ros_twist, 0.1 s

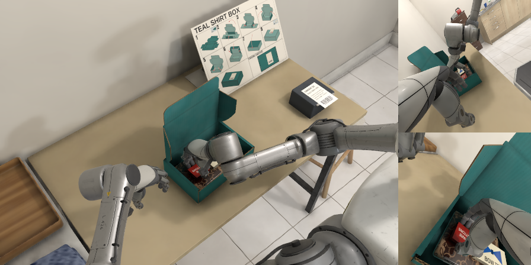R 604 72 48, 0 0 -100, 100 6 0, 44, tips 13 17 134, 25 77 136, 7 78 136, -11 75 131. L 560 270 138, 1 -10 -99, -10 99 -10, 65, tips 12 -10 134, 25 -92 136, 6 -92 135, -12 -93 131. Base. Camera 12 555 1148, 49 -41 -77, -63 -77 1

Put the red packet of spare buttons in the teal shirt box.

right_twist: {linear: {x: -0.040, y: -0.038, z: 0.134}, angular: {x: 0.02, y: -0.18, z: 0.00}}
right_gripper: {position: 0.054}
right_thumb: {thumb_x: -0.005, thumb_y: -0.030, thumb_z: -0.002}
right_index: {index_x: 0.000, index_y: 0.048, index_z: 0.000}
right_middle: {middle_x: 0.000, middle_y: 0.046, middle_z: 0.000}
right_ring: {ring_x: 0.000, ring_y: 0.055, ring_z: 0.000}
left_twist: {linear: {x: 0.000, y: 0.000, z: 0.000}, angular: {x: 0.00, y: 0.00, z: 0.00}}
left_gripper: {position: 0.065}
left_thumb: {thumb_x: 0.000, thumb_y: 0.000, thumb_z: 0.000}
left_index: {index_x: 0.000, index_y: 0.000, index_z: 0.000}
left_middle: {middle_x: 0.000, middle_y: 0.000, middle_z: 0.000}
left_ring: {ring_x: 0.000, ring_y: 0.000, ring_z: 0.000}
cmd_vel: {linear: {x: 0.000, y: 0.000}, angular: {z: 0.00}}
